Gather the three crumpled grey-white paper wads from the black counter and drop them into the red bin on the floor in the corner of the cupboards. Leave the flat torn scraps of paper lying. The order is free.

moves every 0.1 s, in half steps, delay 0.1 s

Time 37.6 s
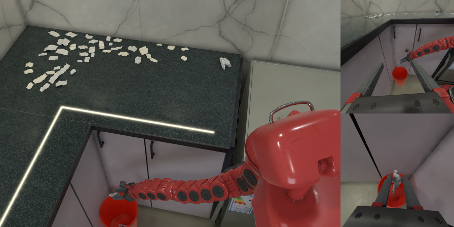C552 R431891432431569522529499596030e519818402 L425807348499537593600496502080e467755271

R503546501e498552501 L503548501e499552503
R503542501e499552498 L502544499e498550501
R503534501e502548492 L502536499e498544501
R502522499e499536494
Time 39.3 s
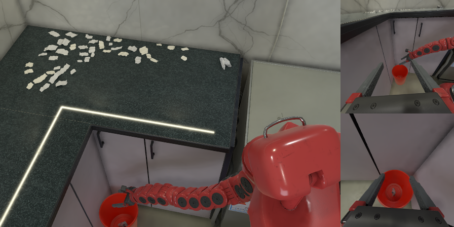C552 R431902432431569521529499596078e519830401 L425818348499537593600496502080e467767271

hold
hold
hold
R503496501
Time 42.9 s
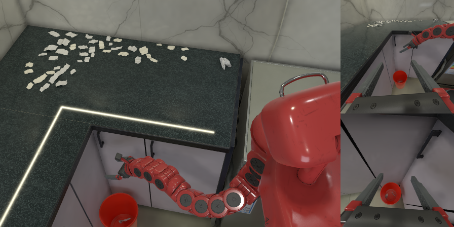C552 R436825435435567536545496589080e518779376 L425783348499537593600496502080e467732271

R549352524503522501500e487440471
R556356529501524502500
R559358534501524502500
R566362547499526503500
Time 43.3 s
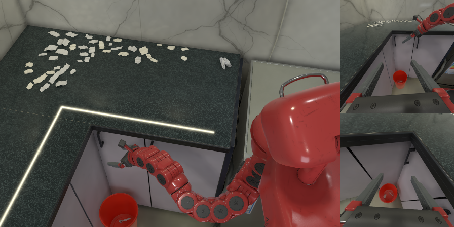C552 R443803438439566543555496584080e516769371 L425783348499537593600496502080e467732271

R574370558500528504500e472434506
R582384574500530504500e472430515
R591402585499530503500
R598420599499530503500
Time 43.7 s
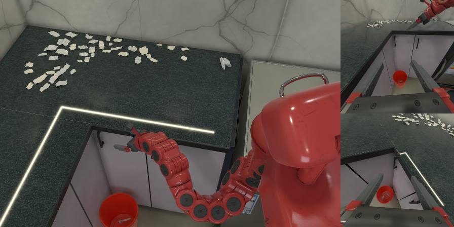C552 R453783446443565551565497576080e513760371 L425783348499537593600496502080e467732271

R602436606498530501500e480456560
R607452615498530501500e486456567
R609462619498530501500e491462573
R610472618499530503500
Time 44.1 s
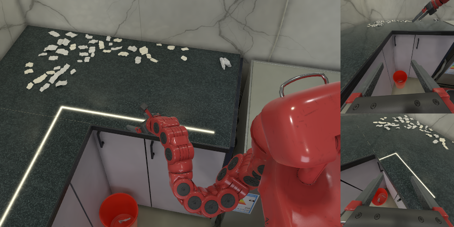C552 R468773461451564559576499565080e510752379 L425783348499537593600496502080e467732271

R612478617501528502500
R614486616501528502500
R616490615503526501500
R618494614503526501500
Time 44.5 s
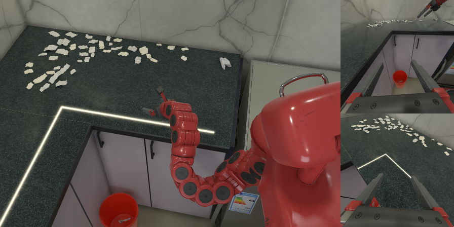C552 R484769479460564565585500553080e510749392 L425783348499537593600496502080e467732271

R619496613504524503500
R620500610504524503500
R620500610505524502500e544518595
R621502608505522502500e551520595
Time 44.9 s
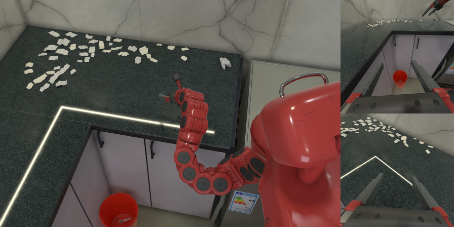C552 R501769496468563571591500541080e514750406 L425783348499537593600496502080e467732271

R623502607505522502500
R624504604506520503500
R624502604508520502500
R623504602508520502500
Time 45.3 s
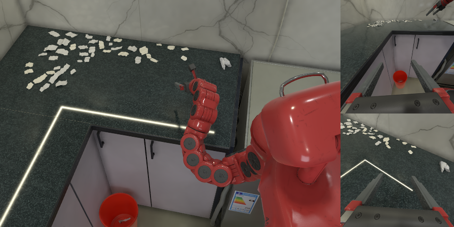C552 R519770513476561576595499530080e522752421 L425783348499537593600496502080e467732271

R624504601508520502500
R628504600511518503500
R627504598511518503500e588528580
R629504597511516503500e594526574
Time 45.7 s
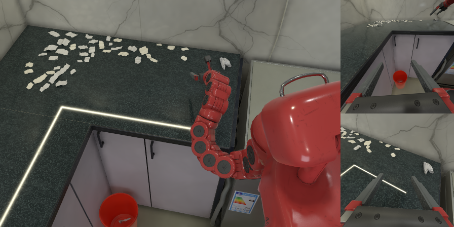C552 R537771529484558580598499520080e533754434 L425783348499537593600496502080e467732271

R626504596511516503500
R621502592513514502500
R610502582511512503500
R594500566511510503500
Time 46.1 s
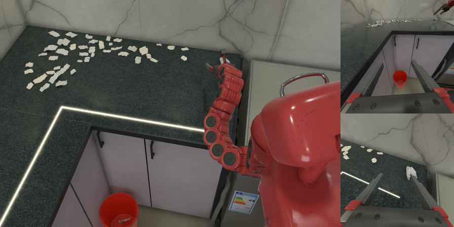C552 R556772544490554584599499512080e547757446 L425783348499537593600496502080e467732271

R576500550508508502500
R553502531505506502500
hold
R515498508
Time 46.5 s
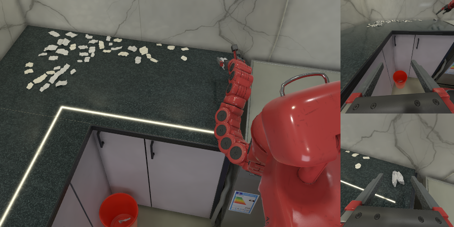C552 R569773553494551586600500507080e558759452 L425783348499537593600496502080e467732271

hold
hold
hold
hold
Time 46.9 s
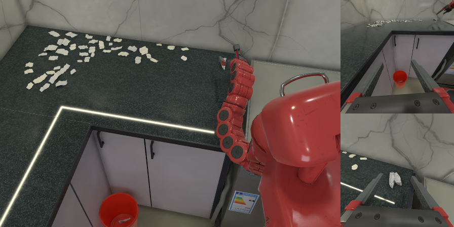C552 R571773554495550587600500506080e559759453 L425783348499537593600496502080e467732271

hold
hold
R501498497
R500498496
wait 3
R502498499
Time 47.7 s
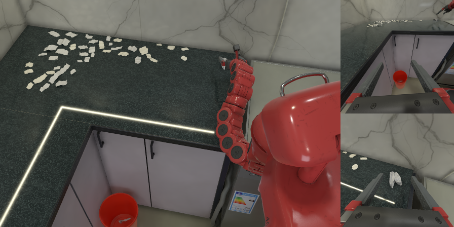C552 R570773554495550587600500506080e559759452 L425783348499537593600496502080e467732271

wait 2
R498524522500494500500
R494550544502488499500
R493574556500484500500
R492582554501486502500
R495572541
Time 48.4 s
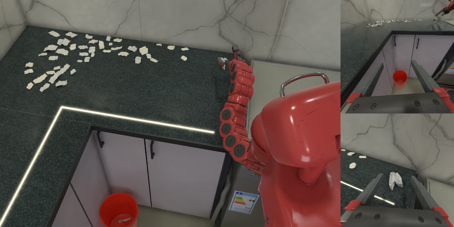C552 R570779559492550586599499510080e564762455 L425783348499537593600496502080e467732271

R496558527501494502500
R500538513501496502500
hold
hold
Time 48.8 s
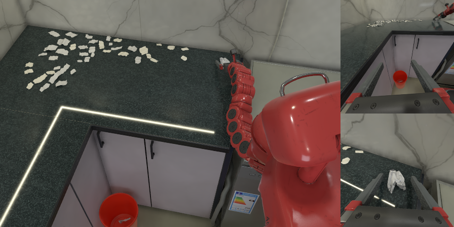C552 R569789565488550586599500514080e570765458 L425783348499538593600496502080e467732271

hold
hold
hold
R499498498500500500460
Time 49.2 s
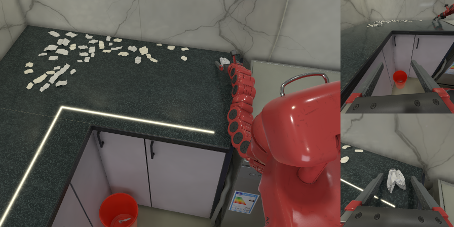C552 R569790565487549586599500515080e571766458 L425783348499538593600496502080e467732271

R499498498500500500460
R499498498500500500460
R502498499500500500471
hold
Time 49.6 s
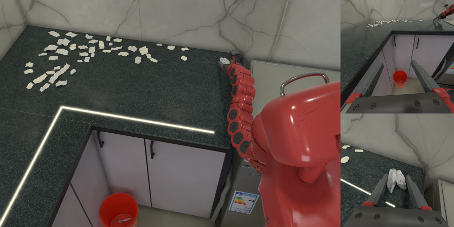C552 R569790565487549586599500515047e571766458 L425783348499538593600496502080e467732271

hold
R501494497
R497478495
R490460490
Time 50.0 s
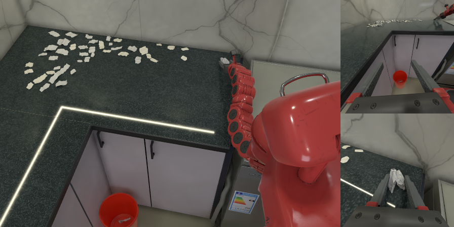C552 R569790565487549586599500515041e571766458 L425783348499537593600496502080e467732271

R485438485
R482426483
R482426483500500500494
R484434483
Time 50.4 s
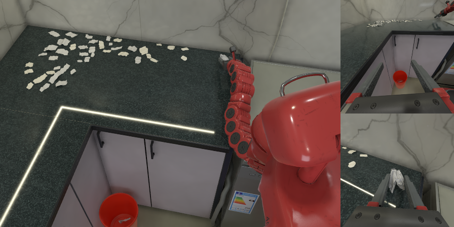C552 R566782563487549586599500515039e568763457 L425783348499537593600496502080e467732271

R492452489
hold
R499486498
R502492499500500500507
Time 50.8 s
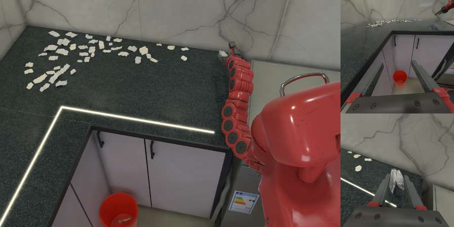C552 R565775561487550586599500515038e565759457 L425783348499537593600496502080e467732271

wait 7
R502496499
hold
hold
R474494477500498500509
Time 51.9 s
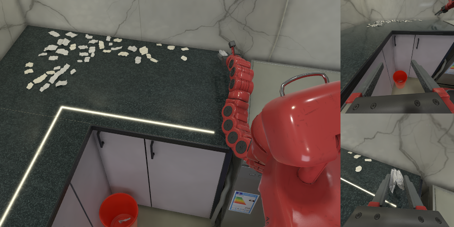C552 R565774561487550586599500515037e565759457 L425783348499537593600496502080e467732271

R444490455497494499500
R413490426493490499500e408488447
R395494409490490498500
R388494396488488499500e394494432
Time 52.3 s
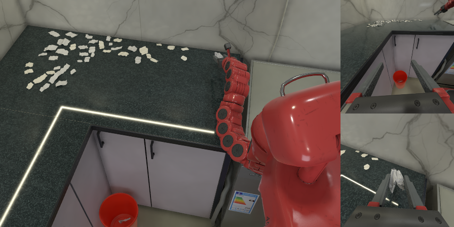C552 R557773555484551585598500518038e558759454 L425783348499538593600496502080e467732271

R384494392487486498500e399500429
R383494390489486497500e401496428
R381488391490486498500e404490422
R383490390492484498500
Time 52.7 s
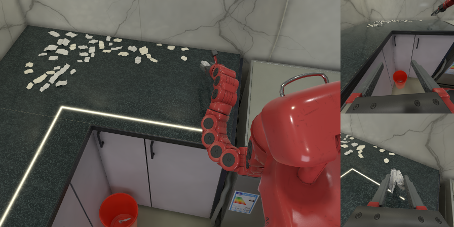C552 R539772539479555581597500525038e543758443 L425783348499538593600496502080e467732271

R383490388492484498500e411480414
R385490387492482498500e416476411
R384492385492482498500
R387492386495482498509
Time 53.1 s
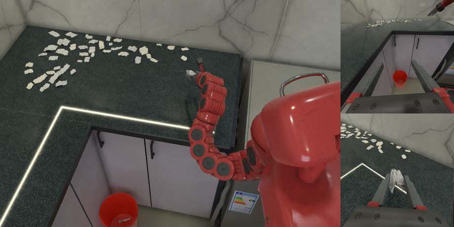C552 R522771522473558577594500533039e529756430 L425783348499537593600496502080e467731271

R386494384495482498500
R388492383495480498500
R387494381495480498500
R389494380496478497500
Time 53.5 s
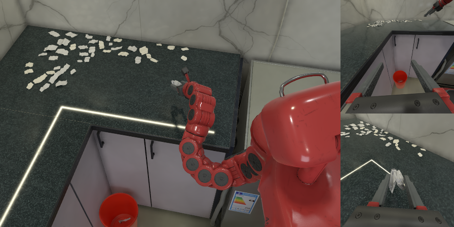C552 R505770505466560573591500542039e519754416 L425783348499537593600496502080e467731271

R390496379496480497500
R392498378498478496500e464490394
R391500377499478498500
R393502376499476498500
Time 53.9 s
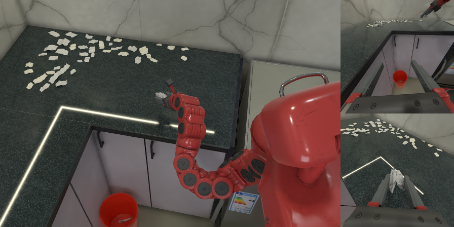C552 R489770487460561568586499551039e513753401 L425783348499537593600496502080e467731271

R396508377499474498500
R397514376499474498500
R400522376501472497500
R401532378501472497500
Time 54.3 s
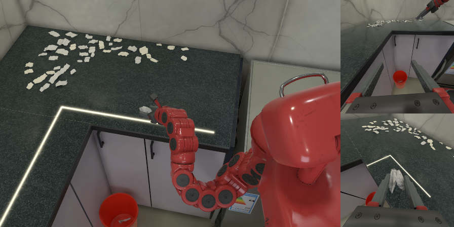C552 R473771468452562562578499562039e510752385 L425783348499537593600496502080e467731271

R403544382503470496500
R407562389503470496500e520552444
R412582399503470496500
R421600415503470496500
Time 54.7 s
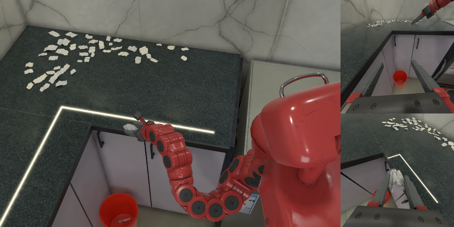C552 R458778451445563555568496573039e512755372 L425783348499537593600496502080e467731271

R426616429500470496500
R435630442500472496500
R442634454498474496500
R449640464499474498500
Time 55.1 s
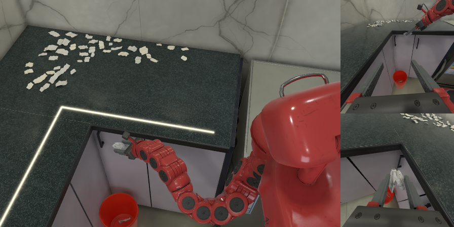C552 R446796440440564548557493582039e515765369 L425783348499537593600496502080e467731271

R454646470498476496500
R458648477499476498500
R466652482496478497500
R470654486496478497500
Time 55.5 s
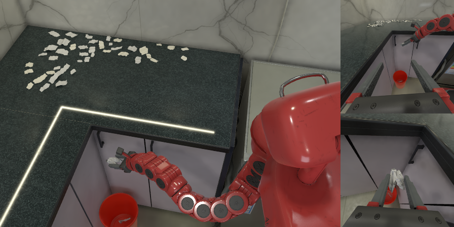C552 R438817435436565540546491588039e518775372 L425783348499537593600496502080e467731271

R474652489496480497500
R477654492496480497500
R479654491495480498500
R485646492495482498500
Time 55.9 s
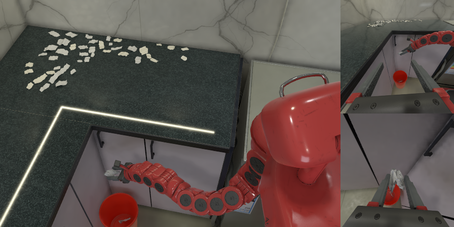C552 R432840433433567533536491593039e519786381 L425783348499537593600496502080e467731271

R491636491493484499500
R498616496493486499500
R505594502492490498500
R510562506
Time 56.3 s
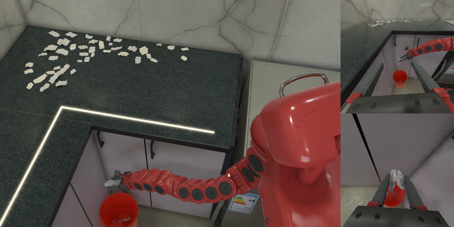C552 R430861431432568526529493596039e519794393 L425783348499537593600496502080e467731271

R508534507
hold
R504500507500500500500
hold
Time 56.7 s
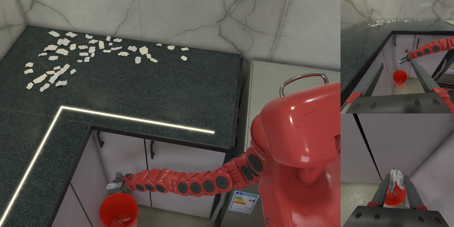C552 R431867432432569523527495596039e519795400 L425783348499537593600496502080e467731271

hold
R503498501
R503504501e498508501 L503504501
R503516501e497518506 L503516501e500524500
R503532501e497534504 L503534501e498542501
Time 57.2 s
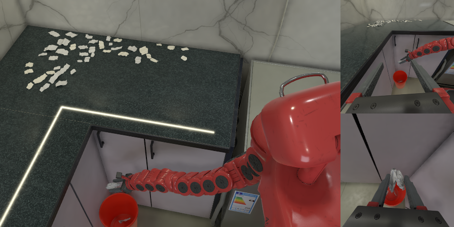C552 R431867432432569523527494596039e519795400 L425783348499537593600496502080e467731271

R500550500e497550504 L503552501e498560501
R500562500e495560507 L502562499e496568502
R500562500e496560509 L502562499e496566502
R503562501e498560505 L503562501e496566502
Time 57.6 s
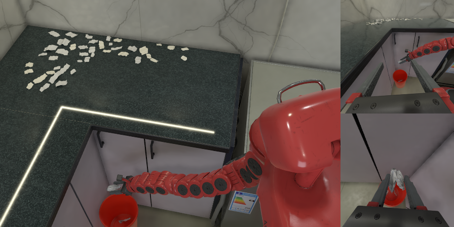C552 R431874432432569523527494596039e518802401 L425789348499537593600496502080e467738271

R504556498e498558501 L503556501e496562502
R504550498e498552501 L503550501e499554503
R502542499e498546501 L503542501e498548501
R503542501e497544504 L503542501e499546503
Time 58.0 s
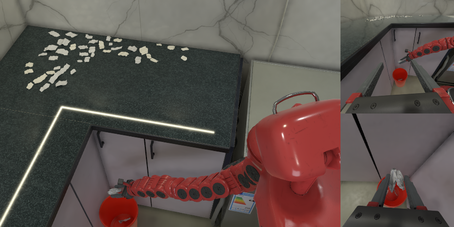C552 R431883432432569523527494596039e518810401 L425799348499537593600496502080e467748271

R503548501e499550503 L503548501e496552502
R503554501e497556504 L502554499e496558502
R502554499e499558503 L502556499e496560502
R502556499e498560501 L502556499e498562501
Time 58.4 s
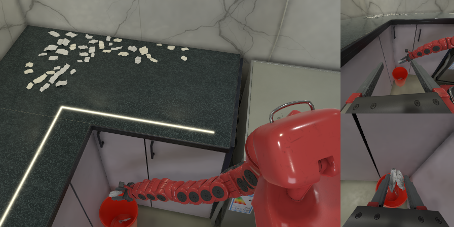C552 R431891432432569523527494596039e518818401 L425806348499537593600496502080e467755271

R502554499e500560500 L503554501e498562501
R502548499e502560495 L503548501e500556500
R501534502e502548495 L503534501e499542498
hold
